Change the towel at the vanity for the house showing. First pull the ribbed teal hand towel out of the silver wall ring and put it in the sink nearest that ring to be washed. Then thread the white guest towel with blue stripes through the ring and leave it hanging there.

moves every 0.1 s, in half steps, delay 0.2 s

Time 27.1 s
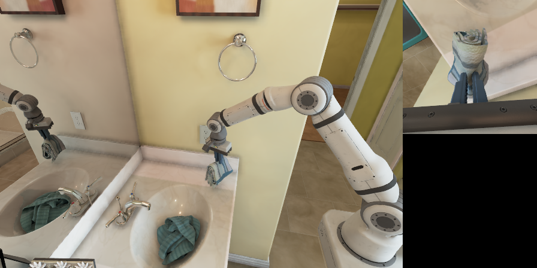C530 R520655459506599515418496557007e583551401

R495396489515524524500
R499396490515526526500
R501396490515528526500
R501396492517528526500
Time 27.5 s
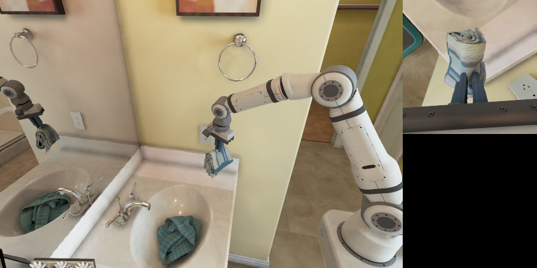C530 R519634457495597523429480567007e594541392

R501394494519528527500
R503392494521526525500
R504394497521526521500
R508396499526526515500
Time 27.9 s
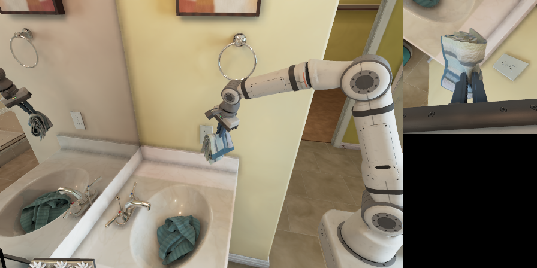C530 R520613455483592536448460576007e605534383

R512398504529528512500
R514402504531528510500
R515406506531526508500
R517410508533524506500
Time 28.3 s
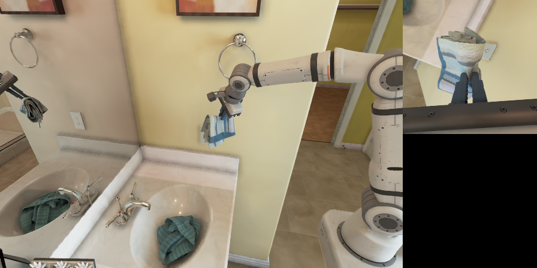C530 R522592455482582555467442575006e612531376

R517410508534526504500
R517410506534526504500
R518410504534526504500
R520410505534524504500
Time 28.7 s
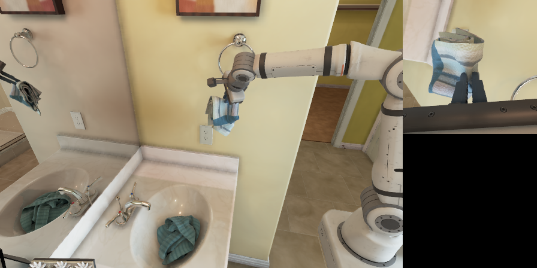C530 R525573456490566574482426564006e614530372

R520408505534526504500
R520410505534526504500
R518410504534526504500
R518412502532524504500
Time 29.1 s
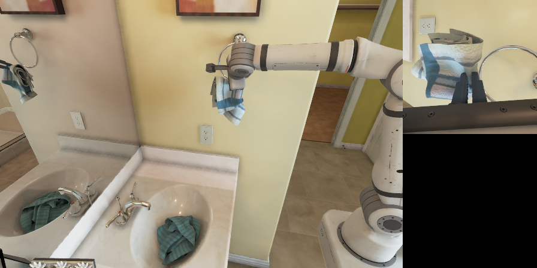C530 R529555457503548588494413548006e613530371

R518416500529522506500
R514434500524516503500
R510454501518512502500
R506476503
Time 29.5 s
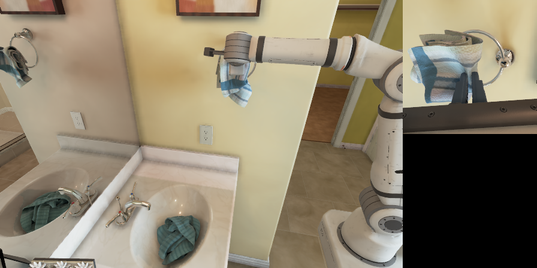C530 R533538457516530594504405530006e610531371

hold
hold
R500500500502500500500
hold
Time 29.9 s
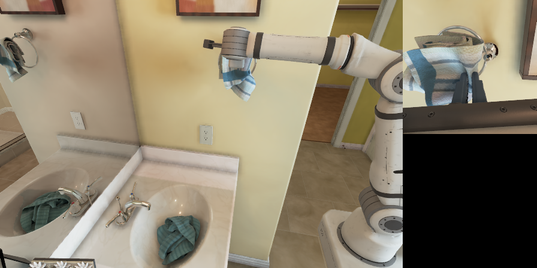C530 R534534457520525595505403525006e609531372

hold
hold
hold
hold
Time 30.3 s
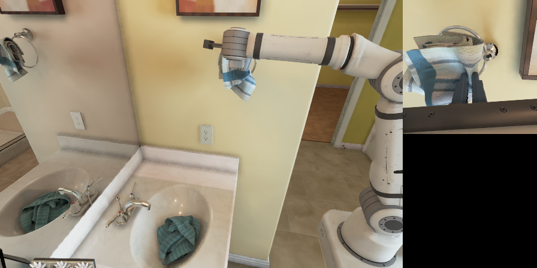C530 R534534457520525595505403524006e609531372

hold
hold
hold
hold
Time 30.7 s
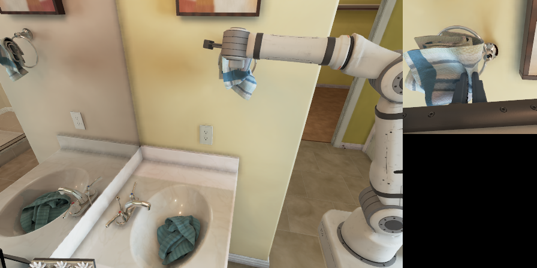C530 R534534457520525595505403524006e609531372

hold
hold
hold
hold
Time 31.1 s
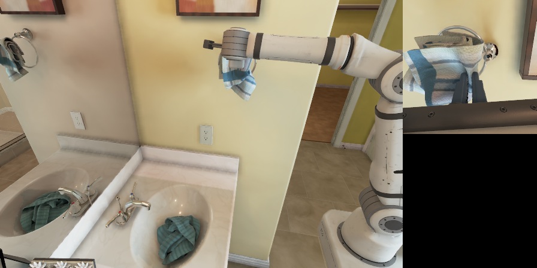C530 R534534457520525595505403524006e609531372

hold
hold
hold
hold
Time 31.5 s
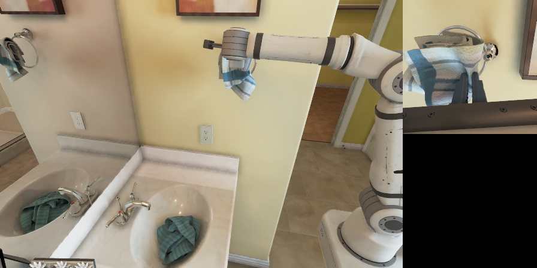C530 R534534457520525595505403524006e609531372

hold
hold
hold
hold
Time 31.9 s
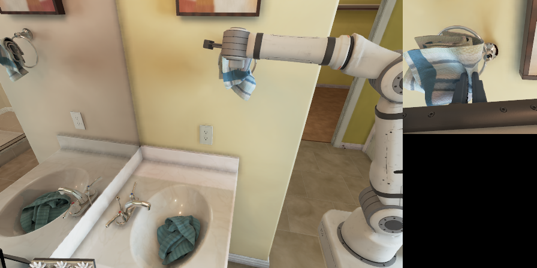C530 R534534457520525595505403524006e609531372

hold
hold
hold
R494514499496496499500
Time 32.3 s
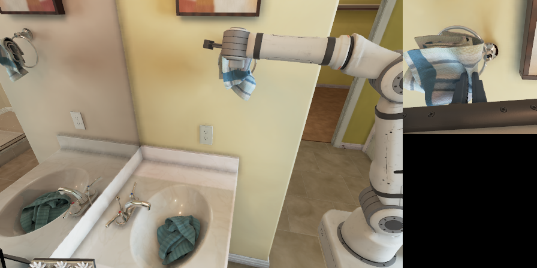C530 R534534457520525595505403524006e609531372

R488532498490490497500
R480550497482482496500
R474562495476474495500
R471570494471472494500
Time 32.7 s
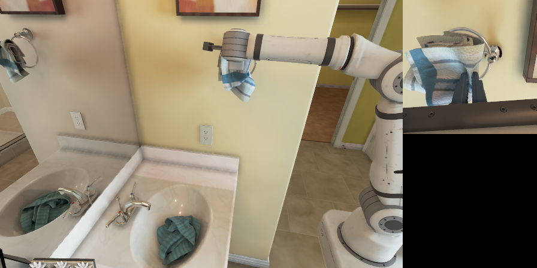C530 R532538457516529594502404529006e610531371

R471574494469472492500
R469572494469470492500
R471572492471470494500
R473568490471470494500
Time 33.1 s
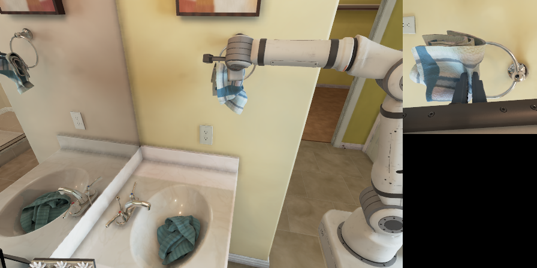C530 R526552456500546589491412546006e613530371

R473570490469472492500
R473570492469472492500
R473570492469470494500
R473570490471470494500
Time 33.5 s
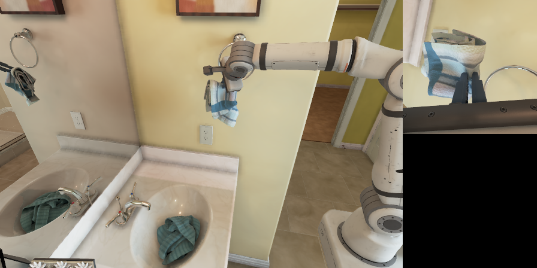C530 R520566454486564576476424560005e613530373

R473570488471470492500
R469574490471470490500
R467576494471470488500
R466582496476470485500
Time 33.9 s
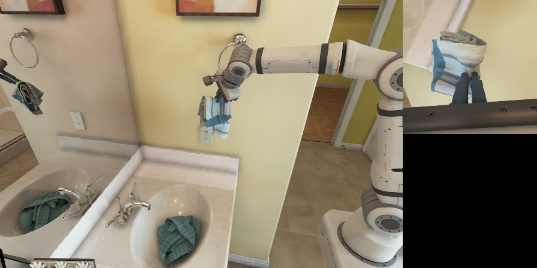C530 R513583452474580554457440568005e610532376

R462586497478468483500
R460588499482468482500
R457590503485468478500
R457590505489466476500
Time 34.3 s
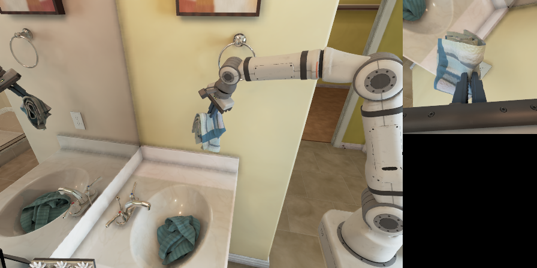C530 R507598452474589537440455566005e600536384

R455588506491466475500
R455588508493466475500
R455588508493466475500
R454588510493468475500
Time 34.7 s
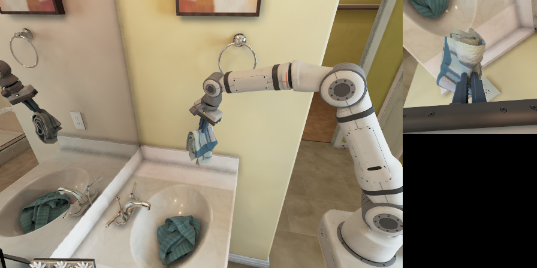C530 R498616453483595525420471552005e585547393

R456586510493468475500
R459582509495470477500
R463574509495472479500
R471556506496478485500
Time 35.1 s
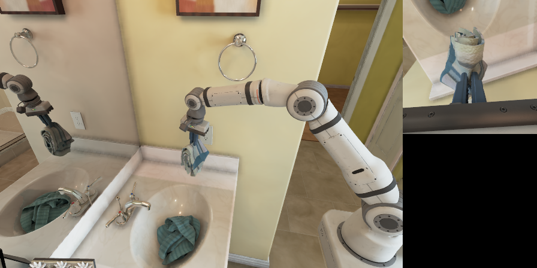C530 R488634455495598518406489534005e569563400

R481538504497484490500
R492518501
hold
hold
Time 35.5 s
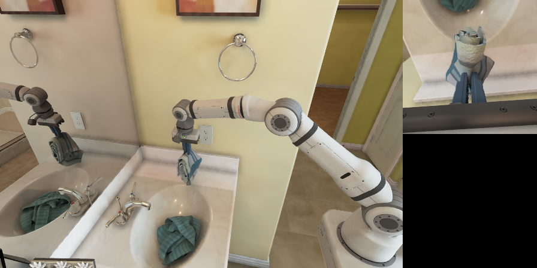C530 R483645456503599516402500521005e562573403

hold
R500498500498498498500
hold
hold
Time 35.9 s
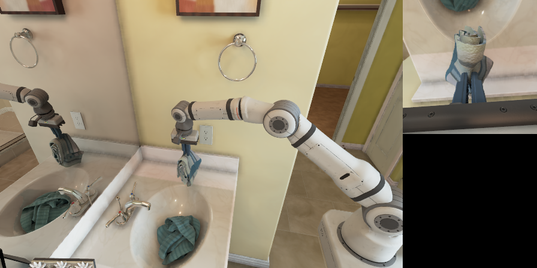C530 R483645456503599516402499521005e562574403

hold
hold
hold
hold
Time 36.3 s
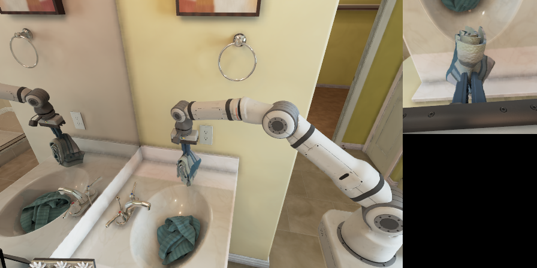C530 R483645456503599515402500520005e561574403

hold
hold
hold
hold
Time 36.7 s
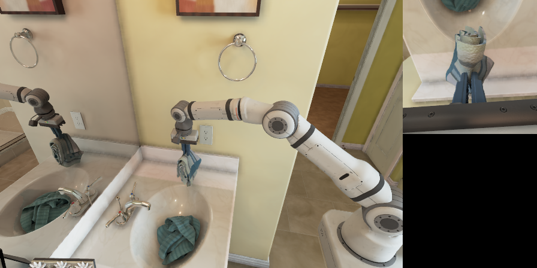C530 R483645456503599515402500520005e561574403

hold
hold
hold
hold
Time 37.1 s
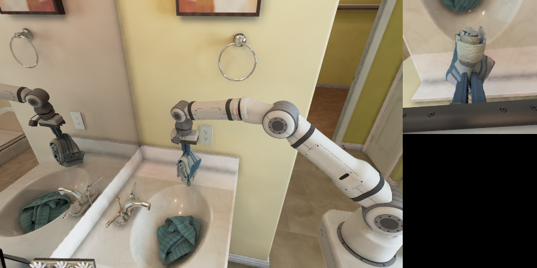C530 R483645456503599515402500520005e561574403

hold
hold
hold
hold
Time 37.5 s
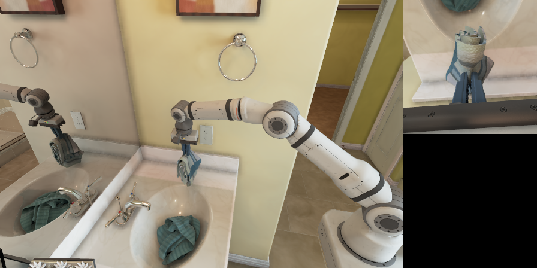C530 R483645456503599515402500520005e561574403

hold
R517500496
R537500493
R566500486
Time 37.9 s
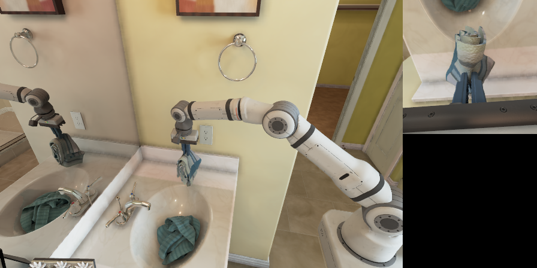C530 R483645456503599515402500520005e562573403

R585502481
R602504477
R612504476
R616504477
